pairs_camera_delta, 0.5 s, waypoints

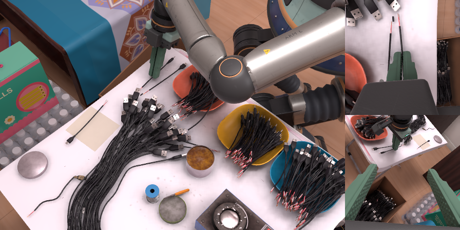R -33 -447 938, -9 99 -7, -94 -11 -33, 80. L -48 -113 957, -20 73 66, -78 -52 35, 2. Camera 756, -1 -56 -83

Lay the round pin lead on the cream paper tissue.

R: position x=+0 y=+0 z=+0 | L: position x=-6 y=-16 z=-34 grip=-2
